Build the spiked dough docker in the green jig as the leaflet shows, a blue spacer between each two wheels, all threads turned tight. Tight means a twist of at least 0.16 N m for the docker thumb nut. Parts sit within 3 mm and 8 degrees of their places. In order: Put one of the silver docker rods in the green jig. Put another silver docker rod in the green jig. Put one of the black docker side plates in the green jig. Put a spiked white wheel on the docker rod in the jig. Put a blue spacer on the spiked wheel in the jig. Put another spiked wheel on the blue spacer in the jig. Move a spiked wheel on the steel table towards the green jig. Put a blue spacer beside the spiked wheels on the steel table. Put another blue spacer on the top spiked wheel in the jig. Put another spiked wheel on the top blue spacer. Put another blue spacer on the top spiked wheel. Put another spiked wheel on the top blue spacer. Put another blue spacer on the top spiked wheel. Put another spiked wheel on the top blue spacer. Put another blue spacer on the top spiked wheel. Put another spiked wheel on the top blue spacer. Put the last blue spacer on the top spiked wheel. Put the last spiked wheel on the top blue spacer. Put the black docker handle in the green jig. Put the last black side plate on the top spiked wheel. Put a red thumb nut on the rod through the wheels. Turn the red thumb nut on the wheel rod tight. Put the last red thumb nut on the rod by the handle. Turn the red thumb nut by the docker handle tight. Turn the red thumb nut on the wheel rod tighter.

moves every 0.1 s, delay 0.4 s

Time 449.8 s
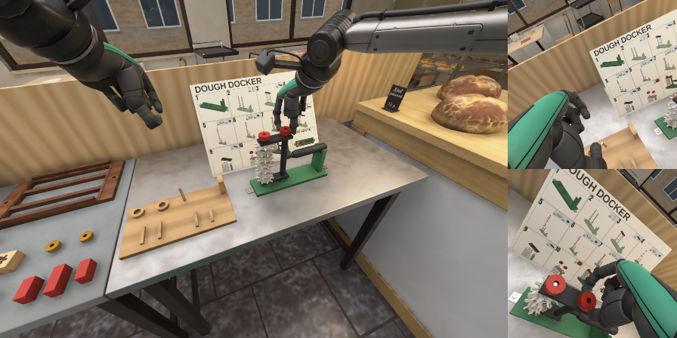C540 R519556360500600500475500597006t503533624i528563625m507544569r490542562l479541557e581507272 L455535331524597509535500406025t516481606i516425608m507456574r490460566l479460559e382521266 E510524

Ri496492498
Rt504499500i497502500
Rt502496500i498505500
Rt501495500i500506500
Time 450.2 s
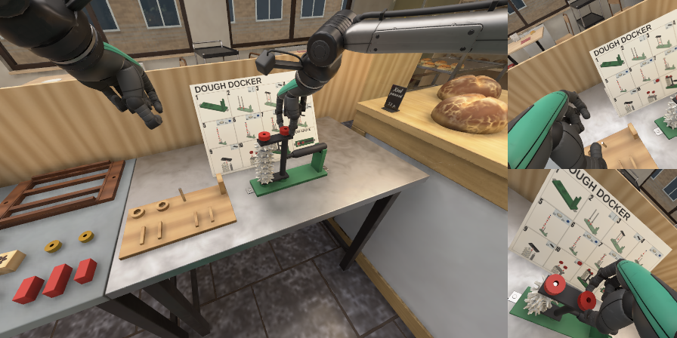C540 R519557360500600500475500597012t511528624i519566625m507544569r490542562l479541557e581507272 L455535331524597509535500407025t516481606i516425608m507456574r490460566l479460559e382521266 E510524

Rt495497500i504503500
R500500500t488501500i511499500
Rt484505500i515494500
Rt486508500i513493500
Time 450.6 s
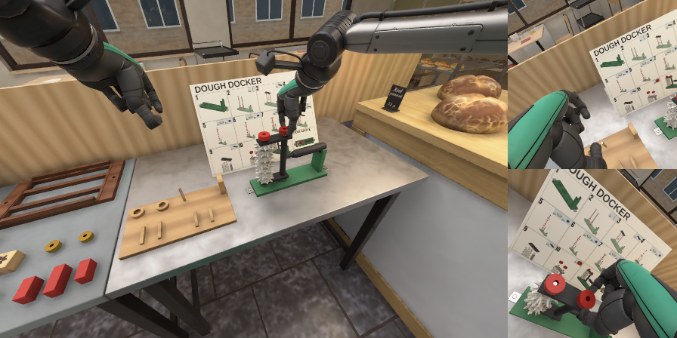C540 R519557360500600500475500597017t516526624i515570625m507544569r490542562l479541557e581507272 L455535331524597509535500406025t516481606i516425608m507456574r490460566l479460559e382521266 E510524

Rt494508500i506492500
Rt502510500i498491499
Rt508511499i494489498
Rt509507500
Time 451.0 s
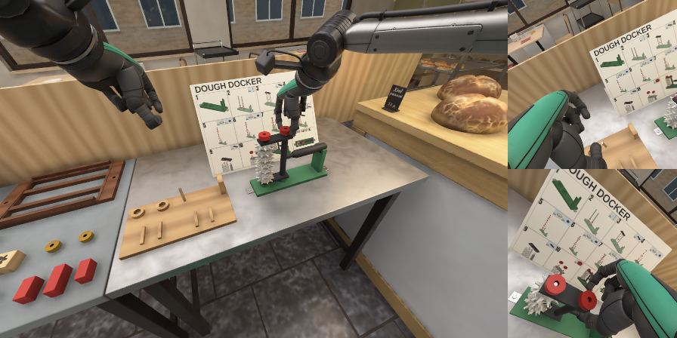C540 R519557360500600500475500597015t502527624i529569625m507544569r490542562l479541557e581507272 L455535331524597509535500406025t516481606i516425608m507456574r490460566l479460559e382521266 E510524

Ri495494498
Rt509505499
Rt510505498i494495497
Rt511505498i493495497
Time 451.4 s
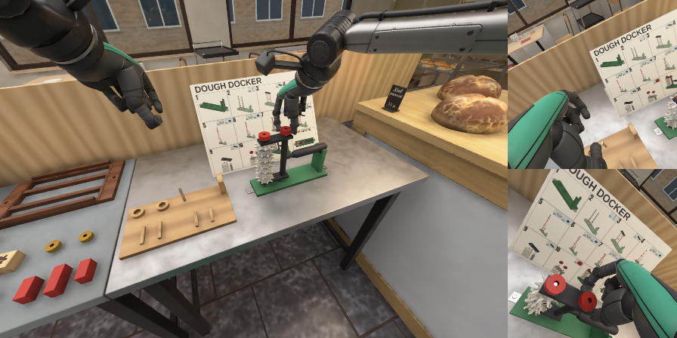C540 R519557360500600500475500597003t500535624i530561625m507544569r490542562l479541557e581507272 L455535331524597509535500406025t516481606i516425608m507456574r490460566l479460559e382521266 E510524

Rt511506498i492494498
Rt512507498i493493498
Rt511508498i494492498
Rt509509497i496491497
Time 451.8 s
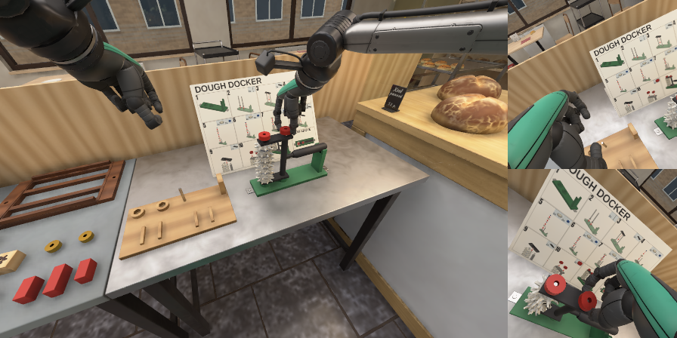C540 R519557360500600500475500597007t504532624i527564625m507544569r490542562l479541557e581507272 L455535331524597509535500406025t516481606i516425608m507456574r490460566l479460559e382521266 E510524

Rt504499500i497501500
Rt502497499i498504500
Rt501495499i499505500
Rt498497500i502504500
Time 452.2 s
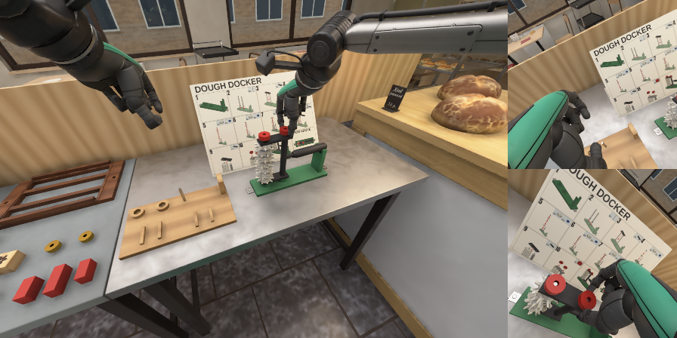C540 R519557360500600500475500597013t513528624i517567625m507544569r490542562l479541557e581507272 L455535331524597509535500406025t516481606i516425608m507456574r490460566l479460559e382521266 E510524

Rt491499500i508501500
Rt485504500i514496500
Rt484508500i515493500
R500500499t491508500i509492500
